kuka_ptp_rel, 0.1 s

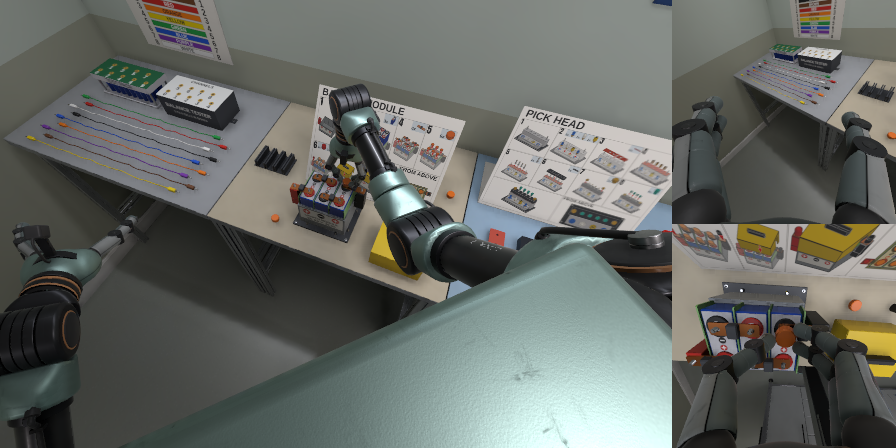R joints 34 2 70 2 -104 128, 590 -257 166, 0 0 -100, -62 -78 0, 19, tips 0 -18 145, 12 18 146, -12 17 147. L joints -13 17 136 0 -55 92, 530 283 348, 93 4 -37, -5 -97 -25, 126, tips 0 75 145, 12 -74 147, -12 -74 147. Torso joints 935. Base. Camera 116 -26 801, 47 -20 -86, -39 -92 0

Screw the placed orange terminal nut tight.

R: PTP_REL {A1 -0.05, A2 -0.01, A3 0.08, A4 -0.07, A5 -0.04, A6 -12.33}
R: GRIP(22.5)
R: SET_middle({middle_x 0.0, middle_y 1.7, middle_z 0.1})
L: PTP_REL {A1 -0.04, A2 0.06, A3 0.03, A4 0.00, A5 0.01, A6 0.07}
